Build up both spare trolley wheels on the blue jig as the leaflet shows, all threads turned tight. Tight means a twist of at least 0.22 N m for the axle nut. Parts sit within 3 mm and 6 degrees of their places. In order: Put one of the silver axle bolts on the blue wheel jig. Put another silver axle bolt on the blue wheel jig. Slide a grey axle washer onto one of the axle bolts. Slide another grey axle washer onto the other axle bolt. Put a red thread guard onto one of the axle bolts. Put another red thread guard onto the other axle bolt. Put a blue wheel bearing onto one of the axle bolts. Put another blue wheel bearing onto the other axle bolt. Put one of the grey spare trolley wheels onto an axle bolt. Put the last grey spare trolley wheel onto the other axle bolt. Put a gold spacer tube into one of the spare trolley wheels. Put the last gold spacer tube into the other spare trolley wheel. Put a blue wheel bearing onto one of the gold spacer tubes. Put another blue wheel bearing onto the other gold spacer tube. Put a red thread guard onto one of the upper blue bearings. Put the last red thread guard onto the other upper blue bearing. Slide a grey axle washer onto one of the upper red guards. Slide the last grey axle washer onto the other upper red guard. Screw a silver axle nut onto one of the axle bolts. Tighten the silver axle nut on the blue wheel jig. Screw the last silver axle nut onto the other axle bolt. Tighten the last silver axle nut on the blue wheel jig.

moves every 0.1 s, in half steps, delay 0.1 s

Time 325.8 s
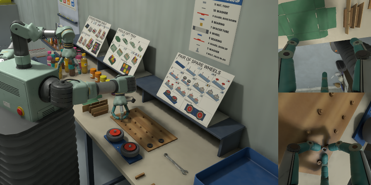C527 R478728599509588454424477440023t500480633i517509633m483510633e486649562 L391668651500600500584500446142t500582647i571459647m429459647e321613650

Rt500505500i495497500
Rt500504500i495497500m505497500
Rt500504500i495497500m505497500
Rt500504500i495497500m505497500
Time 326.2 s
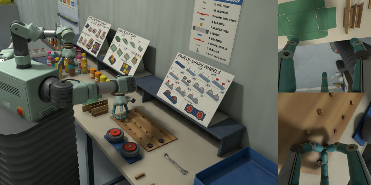C527 R478728599509588454424477440009t500487633i511506633m489506633e486649562 L391668651500600500584500446142t500582647i571459647m429459647e321613650

Rt500502500i499500499m501499499
Rt500502498i496498497m504498497
Rt500503497i494497495m506497495
Rt500504496
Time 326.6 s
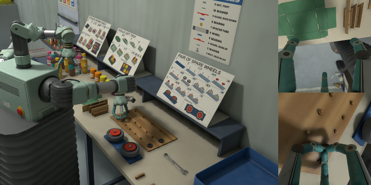C527 R478728599509588454424477440007t500488633i510506633m490506634e486649562 L391668651500600500584500446142t500582647i571459647m429459647e321613650

R499496496i493496495m507496495
R501488496
R501478496
R500466498
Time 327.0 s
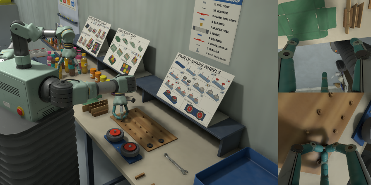C527 R478727599509588454424477440007t500487633i510505633m490505633e486648562 L391668651500600500584500446142t500582647i571459647m429459647e321613650

R498466498508500501500
R501476496522498505500
R499484492535496509500
R501486492541496509500
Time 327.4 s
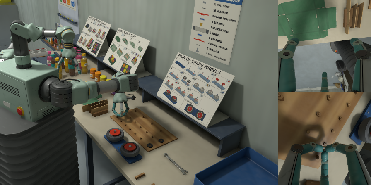C527 R478723599508593464425482437007t500487633i510505633m490505633e492645556 L391668651500600500584500446142t500582647i571459647m429459647e321613650

R501482492543496512500
R501482494543496512500
R501482494539496509500
R499488496533496508500
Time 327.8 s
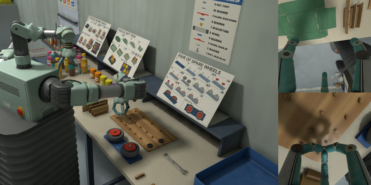C527 R478720599503599487427493432007t500487633i510505633m490505633e499646544 L391668650500600500584500446142t500582647i571459647m429459647e321613650

R499480490523476507500
R503462480511440506500
R508452457504406501500
R514460423500390500500
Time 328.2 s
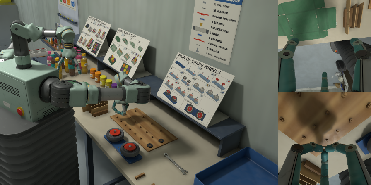C527 R478716597500600500445500417007t500488633i510505633m490505633e503646533 L391668650500600500584500446142t500582647i571459647m429459647e321614650

R518478393500386500500
R522490376500386500500
R523496372500386500500
R523498372498386500500
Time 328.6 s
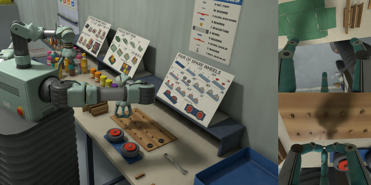C527 R482712579500600501513501401007t500488633i510505633m490505633e508639517 L391668650500600500584500446142t500582647i571459647m429459647e321613650

R523500374498386500500
R523500374498386500500
R523498374498386500500
R523498374500386500500
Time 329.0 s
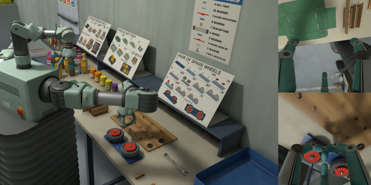C527 R486713556500600500575500433007t500487633i510505633m490505633e509635494 L391668650500600500584500446142t500582647i571459647m429459647e321614650

R522498376500386500500
R520500380498388500500
R519498389498388500500
R516498407498388500500
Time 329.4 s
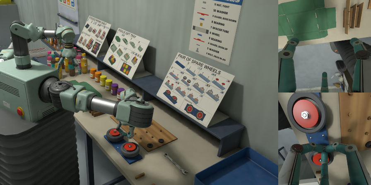C527 R490713533500600501600500498007t500487633i510505633m490505633e502636468 L391667650500600500584500446142t500582647i571459647m429459647e321614650

R512498427498394500500
R507498450498408500500
R504498470500432500500
R502498486500462500500
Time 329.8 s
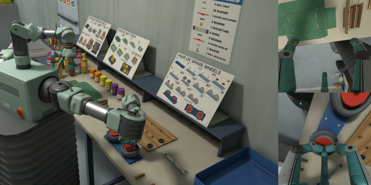C527 R493713521500600500582500557007t500487633i510505633m490505633e494639452 L391668650500600500584500446142t500582647i571459647m429459647e321614650

hold
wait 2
R496496499
Rt500505496i494496495m508497494
hold
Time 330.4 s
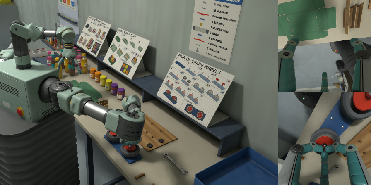C527 R493713520499600500576500565007t500488633i510505633m490505633e493639451 L391668650500600500584500446142t500582647i571459647m429459647e321614650

R500500502
R500504502
hold
R496502499
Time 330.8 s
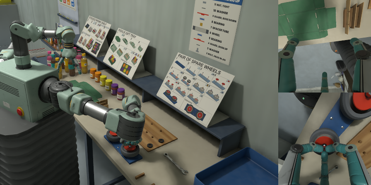C527 R493714520499600500576500565007t500488633i510505633m490505633e493639451 L391668650500600500584500446142t500582647i571459647m429459647e321614650

R496502499
R496502497
R498502498
R498502500
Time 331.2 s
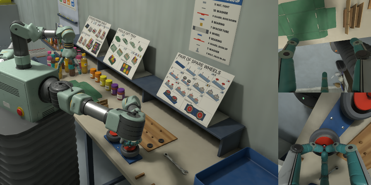C527 R493714520499600500576500565007t500488632i510506633m490506633e493639451 L391668650500600500584500446142t500582647i571459647m429459647e321614650

hold
R496500499
R498496500
hold
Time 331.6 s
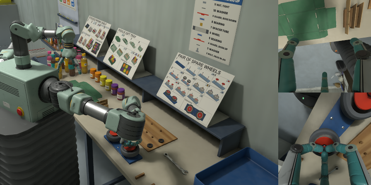C527 R493715520500600500576500565007t500488632i510505633m490506633e493639451 L391668650500600500584500446142t500582647i571459647m429459647e321614650

hold
hold
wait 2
R496498499500544498500
R496498497500590498500
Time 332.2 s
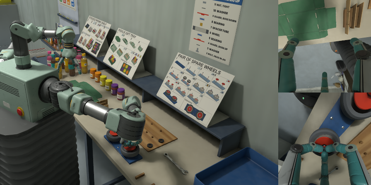C527 R493715520499600500576500565007t500488632i510505633m491506633e493639451 L391668650500600500584500446142t500582647i571459647m429459647e321614650

R496498497500624500500i494495496m507496496
R498498500500630500500
R498498500500632500500
R496498499500630500500
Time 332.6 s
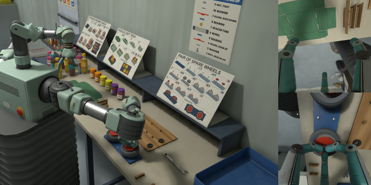C527 R493715520500600500600500507007t500487632i510505633m491506633e493638451 L391668650500600500584500446142t500582647i571459647m429459647e321614650

R496498499500630500500
R496498499500630500500e500506502
R498498500500632500500
R498498500500632500500
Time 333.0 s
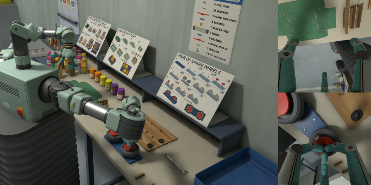C527 R493715520500600500573500432007t500487633i510505633m491505633e493638452 L391668650500600500584500446142t500582647i571459647m429459647e321614650

R498498500500630500500
R498498500500630500500
R498498500500630500500
R498498500500632500500e500508502 Le504502503
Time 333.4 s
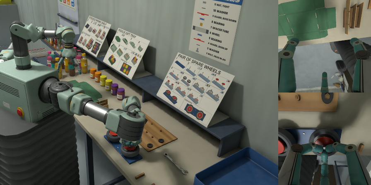C527 R493715520500600500500500400007t500487633i510505633m491505633e493639451 L391667650500600500584500446142t500582647i571459647m429459647e321614650

R498498500500632498500
R498498500500632498500
R496498499500634500500
R496498499500630500500
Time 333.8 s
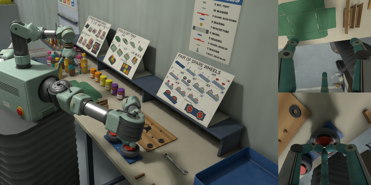C527 R493715520500600500427500431007t500487633i510505633m491505633e493640451 L391667650500600500584500446142t500582647i571459647m429459647e321614651

R498498500500632500500
R498498500500630500500
R498498500500630500500
R496498497500630500500
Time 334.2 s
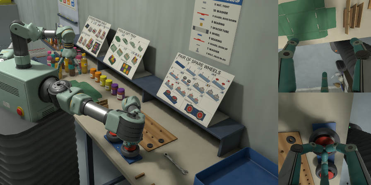C527 R493715520500600500400500506007t500487632i510505633m491505633e493640451 L391668650500600500584500446142t500582647i571459647m429459647e321614651

R496498497500632500500
R496498499500632500500
R498498500500630500500
R498498500500622500500
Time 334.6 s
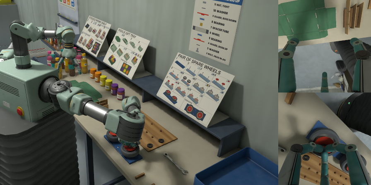C527 R493715520500600500437500577007t500487632i510505633m491505633e493640451 L391668650500600500584500446142t500582647i571459647m429459647e321614651

R498498498500586500500
hold
hold
hold
